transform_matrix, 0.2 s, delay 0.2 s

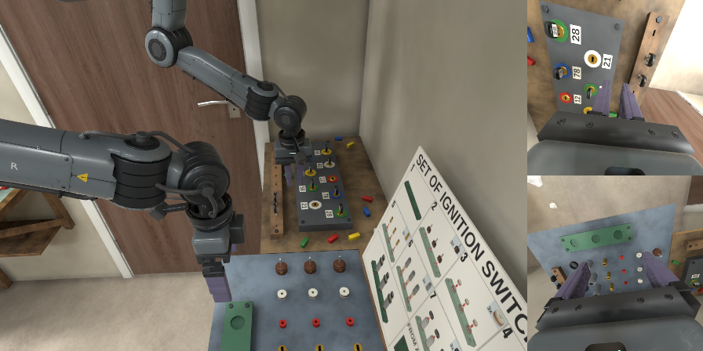R 90 -236 185, 0 0 -100, 0 100 0, 94. L 226 146 75, 0 0 -100, -100 0 0, 21. Base. Camera 211 -603 652, -8 80 -59, 99 2 -10
right matrix: -1.000 0.000 -0.001 0.090 0.000 1.000 0.000 -0.236 0.001 0.000 -1.000 0.185; gripper: 0.094
left matrix: -0.003 -1.000 0.004 0.226 -1.000 0.003 -0.003 0.146 0.003 -0.004 -1.000 0.075; gripper: 0.021
base: 0.000 0.000 0.000

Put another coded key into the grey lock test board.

right matrix: -1.000 0.000 0.000 0.090 0.000 1.000 0.000 -0.236 0.000 0.000 -1.000 0.185
left matrix: -0.005 -1.000 0.003 0.169 -1.000 0.005 -0.004 0.141 0.004 -0.003 -1.000 0.060
